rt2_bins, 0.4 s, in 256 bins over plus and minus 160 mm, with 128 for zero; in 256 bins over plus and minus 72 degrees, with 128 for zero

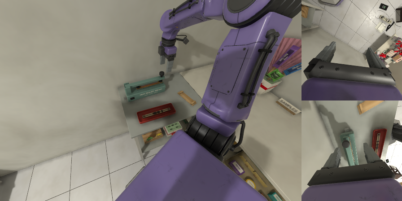R 426 -497 210, 0 0 -100, -92 40 0, 70. L 459 400 302, 0 0 -100, 0 100 0, 94. Head -45 52. Camera 103 -54 582, 43 -43 -79, -71 -71 0

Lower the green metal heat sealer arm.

0 108 134 147 129 128 128 64 128 128 128 128 128 128 0 128 128
